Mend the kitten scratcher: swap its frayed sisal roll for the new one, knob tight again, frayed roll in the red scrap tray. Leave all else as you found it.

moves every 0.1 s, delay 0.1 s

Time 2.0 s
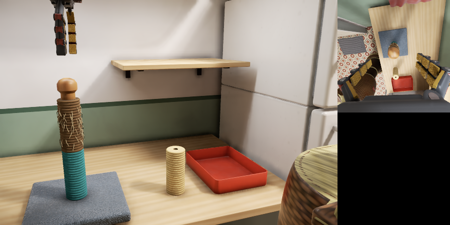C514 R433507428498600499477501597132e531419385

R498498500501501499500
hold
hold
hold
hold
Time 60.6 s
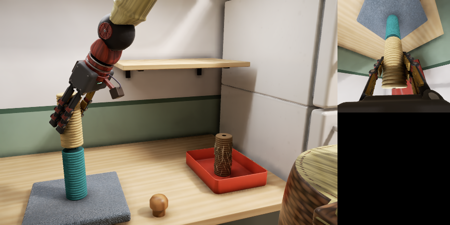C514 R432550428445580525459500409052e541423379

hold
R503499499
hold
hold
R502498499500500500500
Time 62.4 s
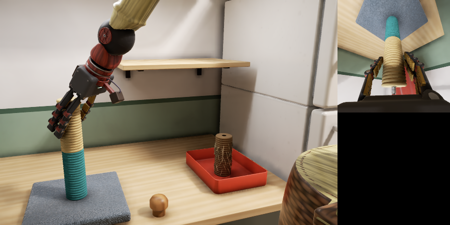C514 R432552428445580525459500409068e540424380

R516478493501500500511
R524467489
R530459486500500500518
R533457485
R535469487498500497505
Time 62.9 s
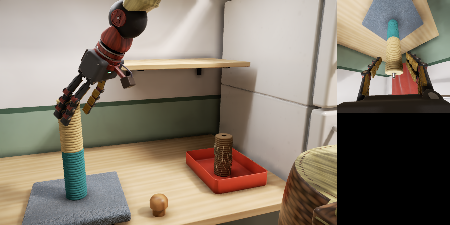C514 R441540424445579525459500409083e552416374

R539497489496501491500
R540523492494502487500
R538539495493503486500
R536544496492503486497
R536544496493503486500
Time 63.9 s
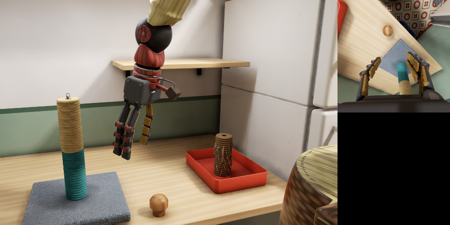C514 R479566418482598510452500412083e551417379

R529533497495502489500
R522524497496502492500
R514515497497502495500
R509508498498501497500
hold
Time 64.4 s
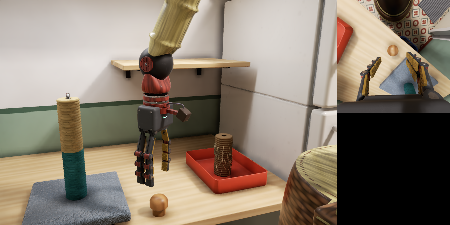C514 R491582417499600501449500414082e543426386

hold
hold
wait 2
R501499500
hold
hold
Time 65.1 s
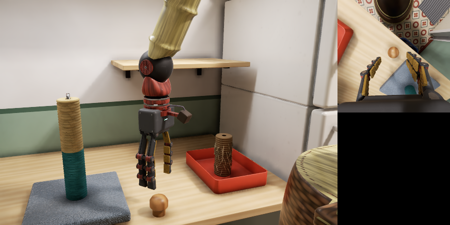C514 R492583417500600500449500414081e542426387

hold
R501505499500500500493
R501514499500500500484
R502525499
R501531500500500501483
R502532500
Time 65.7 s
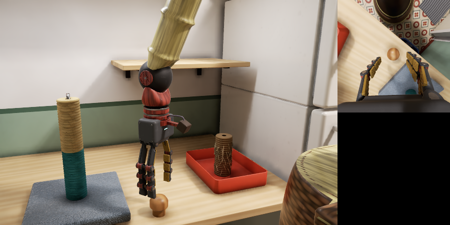C514 R492591417500600500449500414081e539430389

R502528499
R502521499
R502515499501500500500
R501507500
hold
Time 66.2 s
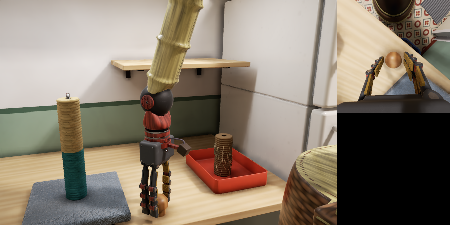C514 R492604417500600500448500414065e532440393

hold
R501498499500500500474
hold
hold
R501498500
hold
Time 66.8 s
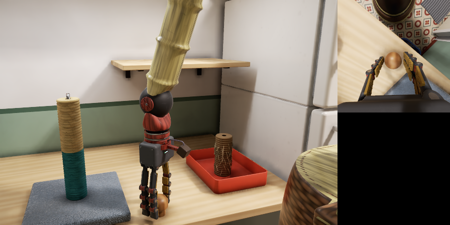C514 R492604417500600500448500414061e531441393

hold
hold
hold
hold
hold
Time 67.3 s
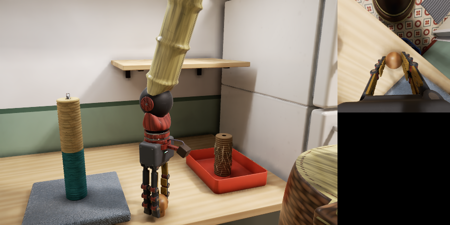C514 R492604417500600500448500414048e531441393

hold
hold
R501488499
R501477499500499501500
R501467500500493501500
R502463500500487500500
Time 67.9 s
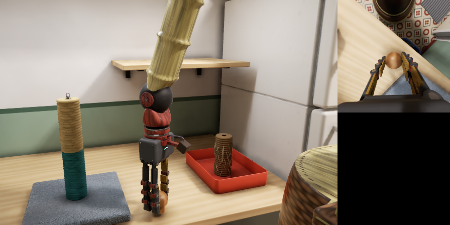C514 R492600417500600500449500414047e534437392

R501461500500483499500
R500461500499482499500
R497463500499481500500
R494465501500481500500
R492466501500481500500
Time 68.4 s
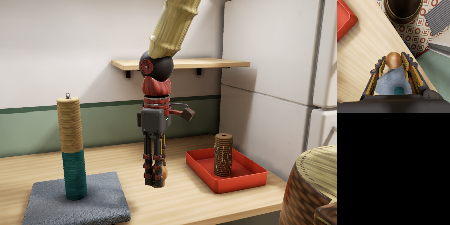C514 R491581417499600500476500403047e543425387

R490467502500481499500
R488468502500481500500
R487469502500481500500
R485469503500481500500
R484470503500481500500
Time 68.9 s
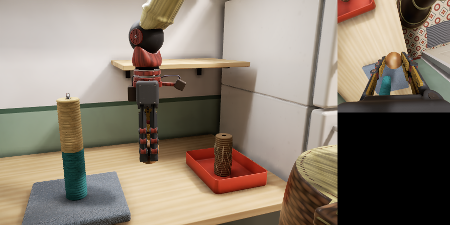C514 R485565418500600500511500401047e548418382

R484471503500481500500
R484471503500481500500
R484470503499481500500
R484471503499481500500
R483471503500481500500
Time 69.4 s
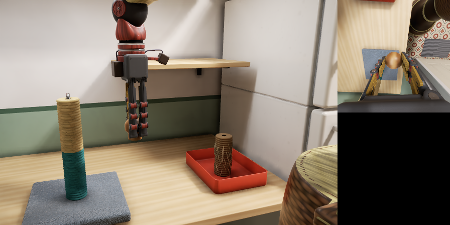C514 R476550420500600500544500410047e549415380

R483471503500481500500
R483470503500481501500
R484470503500481501500
R484470503500481500500
R483470503500481500500
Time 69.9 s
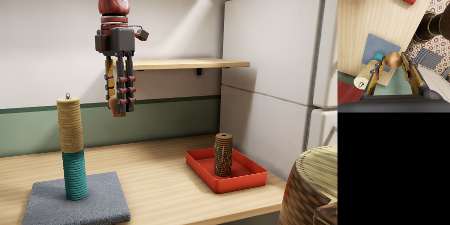C514 R467535421500600500572500431047e548413379

R483471504500481500500
R482473504500481500500
R482476503500481500500
R480479503500481501500
R478483504500481501500
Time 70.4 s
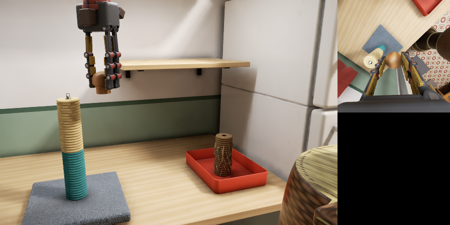C514 R457521423501600500592499460047e545414380

R476487505500481501500
R474492505500481500500
R473496505500481500500
R473498505500481501500
R475499505500483501500
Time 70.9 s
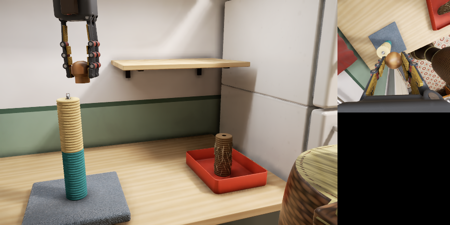C514 R443516426501600500600499494047e535420383

R482503503500487501500
R489508501500491501500
R496509500
R500506499
R502502499
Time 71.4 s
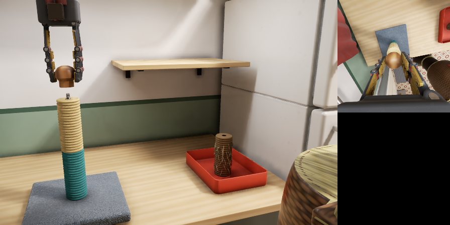C514 R434520427500600499599500515047e528426385

hold
hold
R502501500
R502503500
R502504500
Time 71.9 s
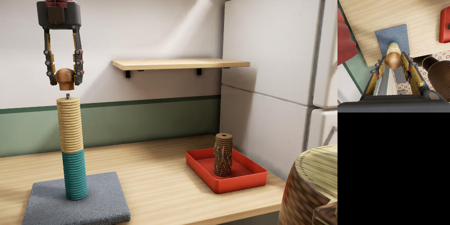C514 R434521427500600499599500515047e528426385

R502503499
R502503499
R502504499
R502504499
R502504499
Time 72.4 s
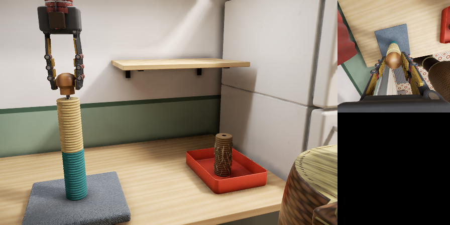C514 R434524427500600499599500515047e527427386

hold
R501498500
hold
hold
R501498500501521500500
R501498500501543500500
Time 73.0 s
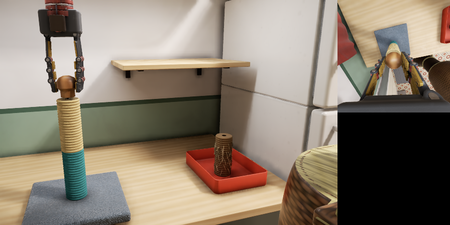C514 R434525427500600499599500513047e527427386

R501498500501553500500
R501498500500553500500
R501498500501553500500
R501498500501554500500
R501498500500554500500
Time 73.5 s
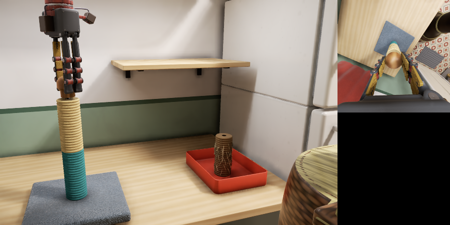C514 R434526427500600500569500427047e527427386

R501498500500553500500
R501498501501553500500
R501498501501553500500
R502498501501553500500
R502498501501554500500
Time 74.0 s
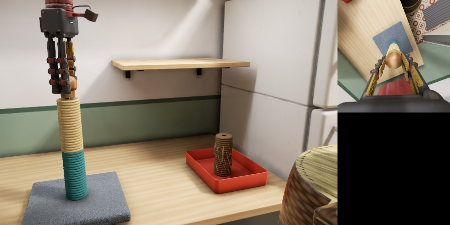C514 R434526428500600500479500402047e527428386

R502498500501554500500
R502498500501553500500
R502498500501553500500
R502498500501553500500
R502498500501553499500
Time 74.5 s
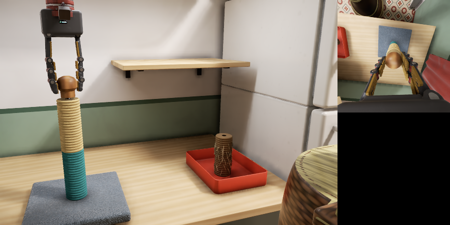C514 R434526428499600499408499462047e527427386

R502498500501553499500
R502498500501553499500
R502498500501553499500
R502498500501553499500
R502498500500553499500
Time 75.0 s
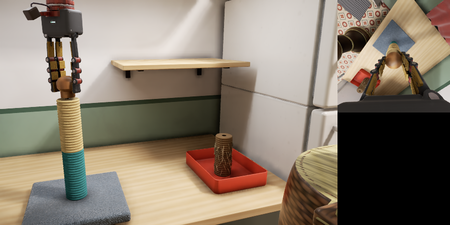C514 R434526428499600500416499554047e527427386

R502498499500553499500
R502498499500553499511
R502499499500553499500
R502498499500550500500
R502498499500532500500
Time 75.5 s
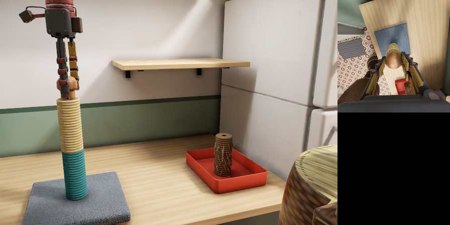C514 R434526428500600500496500600047e527427386

hold
R502498499500502500500
hold
R502498499
hold
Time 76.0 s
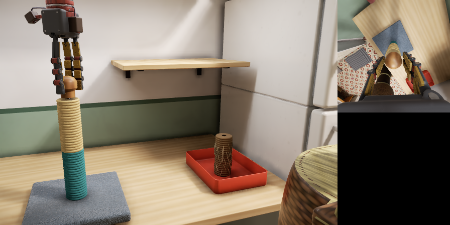C514 R434526428500600500516500599058e527427386

hold
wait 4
R502498499500477500500
R502498499500454500500
R502498499500444500500
R502498499500444500500
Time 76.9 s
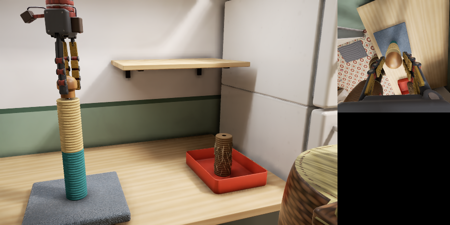C514 R434526428500600500484500599058e527427386

R501498499500444500500
R501498499500444500500
R501498499500443500500
R502498500499443500500
R502498500499444500500
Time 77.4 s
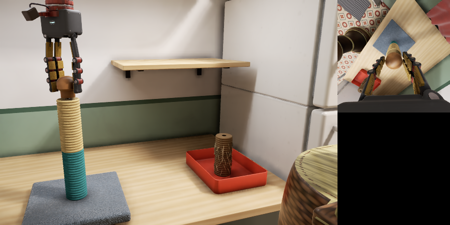C514 R434526427500600501407500537058e527427385

R502498500500444500500
R501498499500444500500
R501498498500444500500
R501498499500444500500
R502498499500443500500
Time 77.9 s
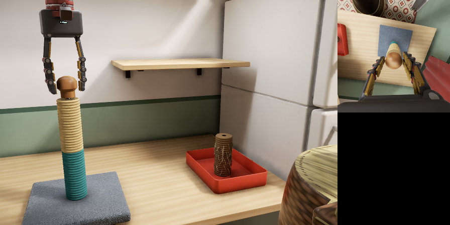C514 R434526428500600500420500440058e527427386

R502498500500443500500
R502498500500444500500
R502498499500444500500
R502498499500444500500
R501498499500444500500
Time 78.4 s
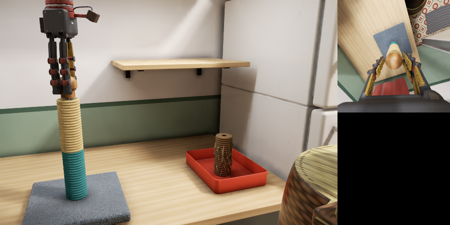C514 R434526428500600500510500400058e527427386

R501498499499444500500
R502498499499443500500
R502498500500443501500
R502498499500444501500
R502497499500444500500
